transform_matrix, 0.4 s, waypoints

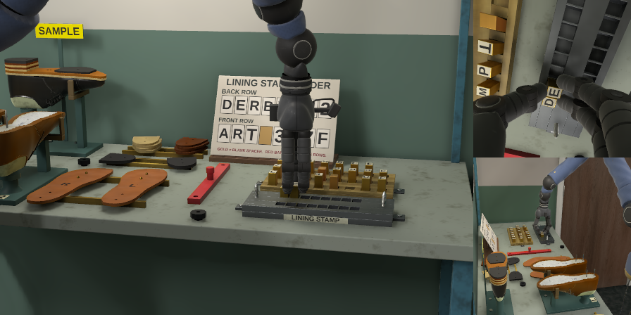R 403 -786 858, 5 0 -100, -100 -3 -5, 11, tips 0 -17 176, 15 15 177, -15 18 178. Base. Camera -1084 -784 1294, 96 7 -25, 7 -100 -1
matrix: 0.034 -0.998 0.051 0.403 -0.999 -0.034 -0.005 -0.786 0.006 -0.051 -0.999 0.858; gripper: 0.011; thumb: 0.000 -0.017 0.176; index: 0.015 0.015 0.177; middle: -0.015 0.018 0.178
base: 0.000 0.000 0.000

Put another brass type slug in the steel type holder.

matrix: 0.034 -0.998 0.051 0.403 -0.999 -0.034 -0.005 -0.786 0.007 -0.051 -0.999 0.852; gripper: 0.000; thumb: 0.000 -0.012 0.174; index: 0.015 0.013 0.176; middle: -0.015 0.010 0.175
